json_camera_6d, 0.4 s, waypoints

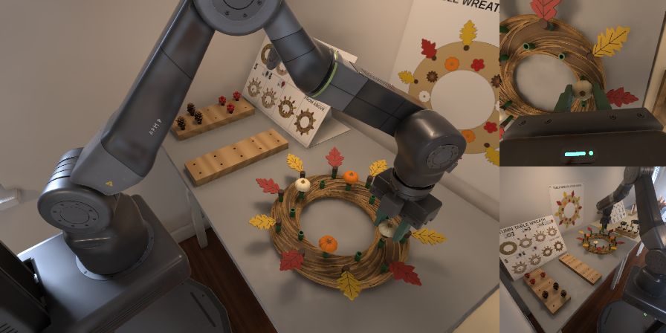R 288 127 622, 3 74 68, 52 57 -64, 35. Base. Camera 618, -3 -74 -67
{"arm": {"position": [0.288, 0.127, 0.622], "rotation": [0.856, -0.367, 0.364, 0.516, 0.568, -0.641], "gripper": 0.035}, "base": [0.000, 0.000, 0.000]}

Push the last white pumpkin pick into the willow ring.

{"arm": {"position": [0.288, 0.134, 0.629], "rotation": [0.856, -0.368, 0.363, 0.516, 0.568, -0.642], "gripper": 0.000}, "base": [0.000, 0.000, 0.000]}
